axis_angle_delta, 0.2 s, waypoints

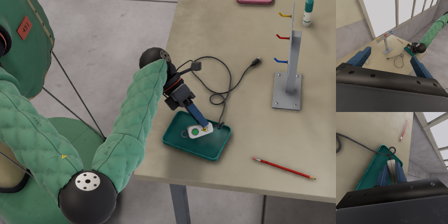R 666 -262 56, 60 -50 -62, 24 -63 74, 21. L 561 204 428, 58 -74 -33, -81 -51 -29, 110. Camera 743 -1177 1312, -11 60 -79, 99 6 -9

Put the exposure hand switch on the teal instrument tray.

right position: -0.2 -0.2 -1.8; rotation: -0.83 0.24 0.50 2.3; gripper: 0.0
left position: 0.1 0.1 0.1; rotation: -0.50 0.87 -0.01 0.1
